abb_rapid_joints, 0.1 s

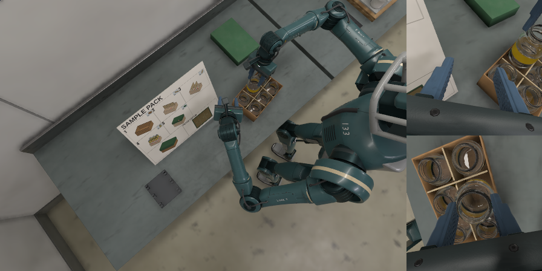R joints 89 28 -81 93 -82 88 -10, 467 -53 158, -6 23 -97, 96 -24 -11, 44. L joints 42 35 -29 105 -103 72 -22, 522 95 165, 35 -73 -59, -90 -43 1, 55. Torso joints 394. Base. Camera 430 463 1121, 11 -19 -98, -86 -51 0
T_ROB_R: MoveAbsJ [89.1,28.4,-81.4,92.7,-81.7,87.7,-10.3], vmax, fine, tool0;
T_ROB_R: g_MoveTo 44.2;
T_ROB_L: MoveAbsJ [42.3,35.2,-29.2,105.3,-103.0,71.8,-22.2], vmax, fine, tool0;
T_ROB_L: g_MoveTo 55.3;
Set_torso [394.0];
Set_base [0.0,0.0,0.0];

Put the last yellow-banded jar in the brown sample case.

T_ROB_R: MoveAbsJ [89.3,29.5,-82.0,96.7,-84.6,85.9,-8.1], vmax, fine, tool0;
T_ROB_R: g_MoveTo 34.2;
Set_base [0.0,-0.1,0.0];
